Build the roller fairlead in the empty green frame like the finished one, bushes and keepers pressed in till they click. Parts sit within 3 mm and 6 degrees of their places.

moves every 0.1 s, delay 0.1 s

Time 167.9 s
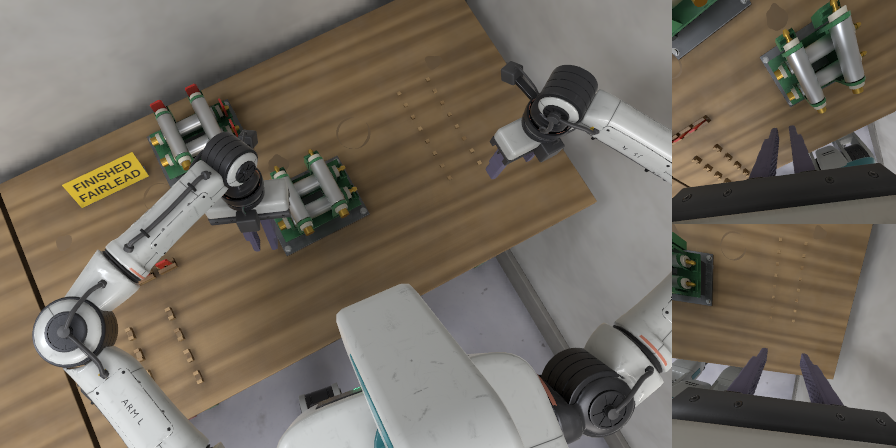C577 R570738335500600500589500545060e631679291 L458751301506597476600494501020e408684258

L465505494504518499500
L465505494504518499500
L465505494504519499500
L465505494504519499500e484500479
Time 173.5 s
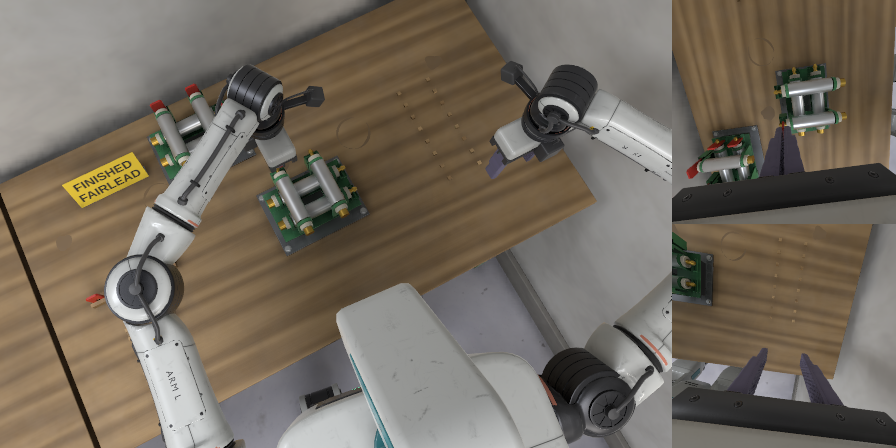C577 R570738335500600500589500545060e631679291 L465745339499600500546500411003e431682273

hold
hold
L500504500500501500500
L501508499
L500510499
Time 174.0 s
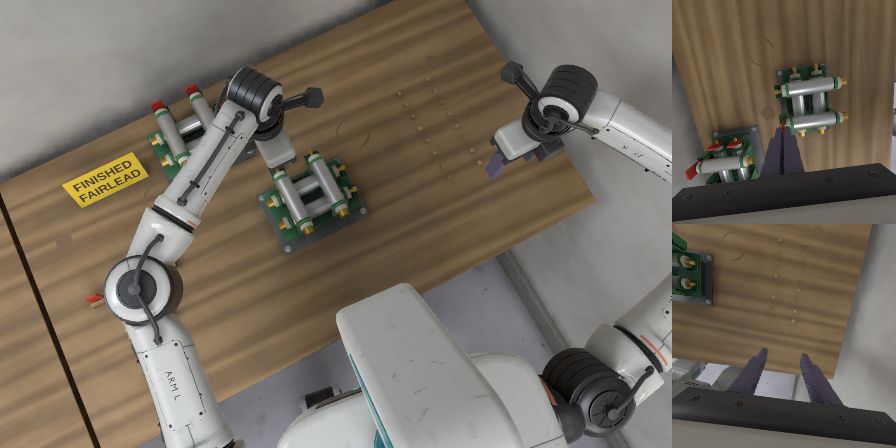C577 R570738335500600500589500545060e631679291 L466746339500600500545500411003e431683273

L500510500
L500510500
L500509500
L500509500
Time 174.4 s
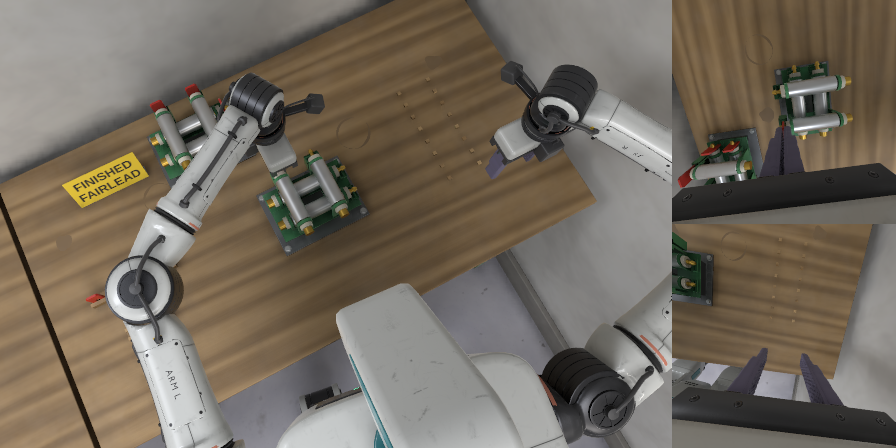C577 R570738335500600500589500545060e631679291 L466750339499600500545500411003e430685273

L500509500e500500500
L500509500e500500500
L501510500
hold
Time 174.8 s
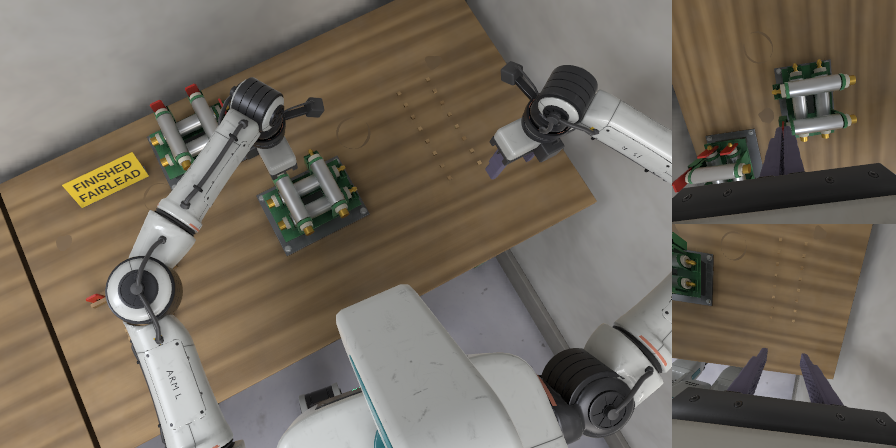C577 R570738335500600500589500545060e631679291 L465752339499600500545500411003e430685273

L501509500
L501504500
L501499500
L501498500
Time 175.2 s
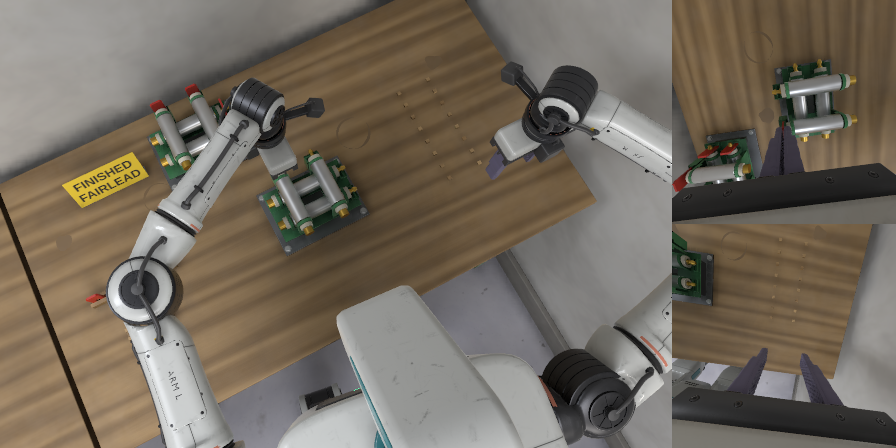C577 R570738335500600500589500545060e631679291 L465752339499600500545500411003e430685273

hold
hold
hold
L500500500
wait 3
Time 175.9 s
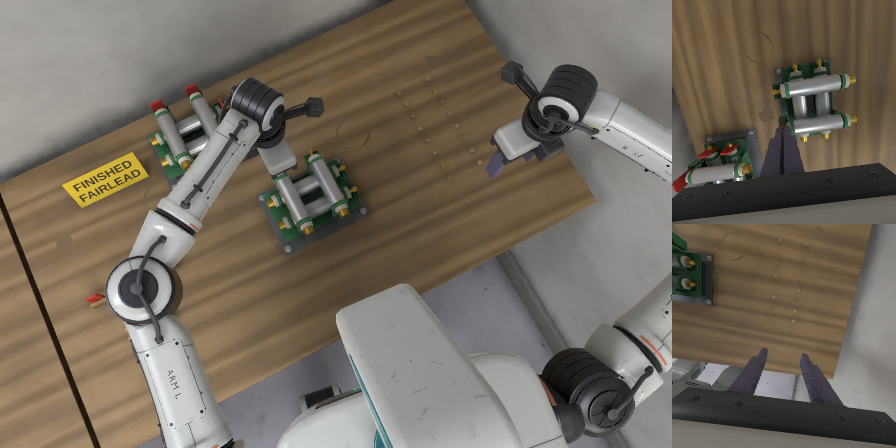C577 R570738335500600500589500545060e631679291 L465752339499600500545500411003e430685273

L500500500500500500512
hold
hold
hold
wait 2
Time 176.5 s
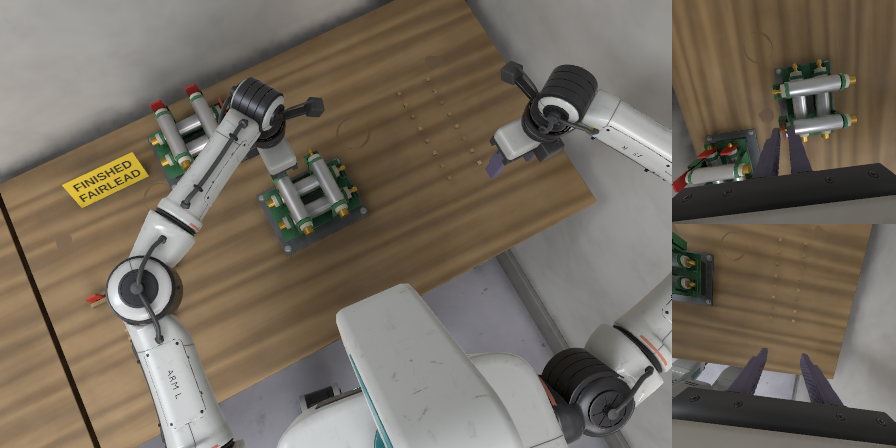C577 R570738335500600500589500545060e631679291 L465752339499600500545500411015e430685273

L500499500500500500505
L500493500
L500486499
L493484494500500499500
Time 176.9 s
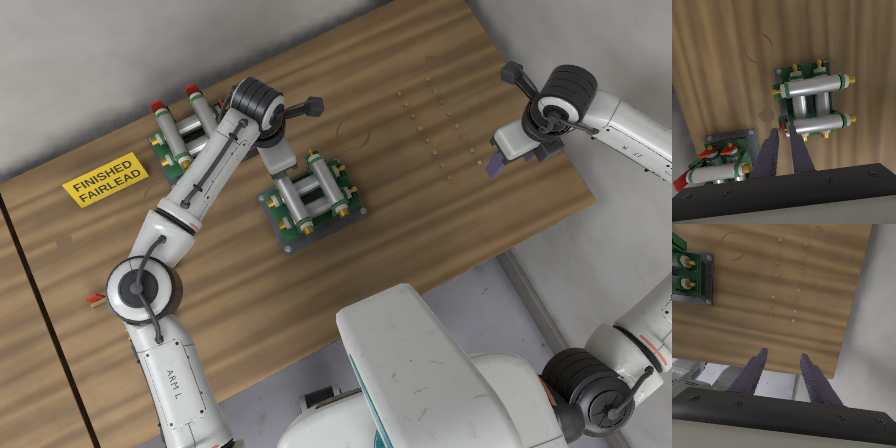C577 R570738335500600500589500545060e631679291 L466750339500600500545500411020e430684273

L484487487501500498500
L473497480502500496500
L464506474502500495500
L460511470502500495500e452506464
